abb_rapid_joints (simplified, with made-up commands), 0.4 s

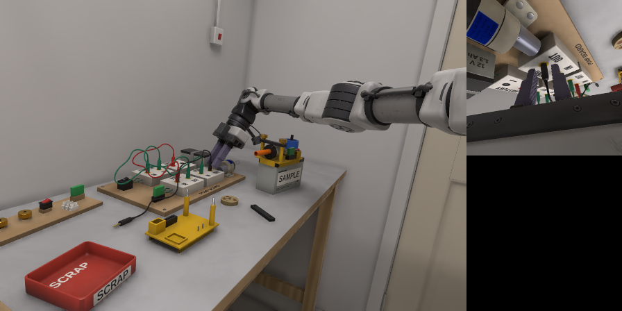R joints 52 80 -75 28 -75 88 90, 848 -340 843, 24 48 -84, -89 45 0, 23. Torso joints 623. Base. Camera 377 411 1079, 46 -86 -23, -86 -49 10
MoveAbsJ [52.5,80.4,-75.2,27.8,-74.6,88.0,90.3], v10, fine, tool0;
g_MoveTo 23.5;
Set_torso [622.8];
Set_base [0.0,0.0,0.0];

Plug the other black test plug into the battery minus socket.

MoveAbsJ [53.2,82.7,-74.7,27.0,-74.0,90.5,90.1], v80, fine, tool0;
g_MoveTo 26.5;
